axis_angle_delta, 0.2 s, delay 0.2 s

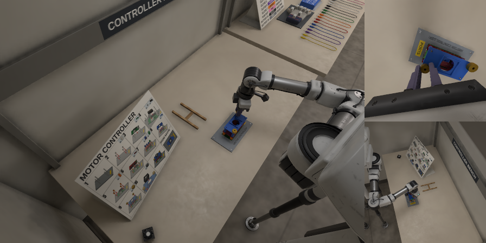R 572 -201 95, 0 0 -100, -71 70 0, 21. Base. Camera 291 412 900, 42 -38 -83, -64 -77 2

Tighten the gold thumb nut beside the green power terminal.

position: 0.0 0.0 0.1; rotation: 0.01 0.00 1.00 0.3; gripper: 3.6
base: 0.0 0.0 0.0
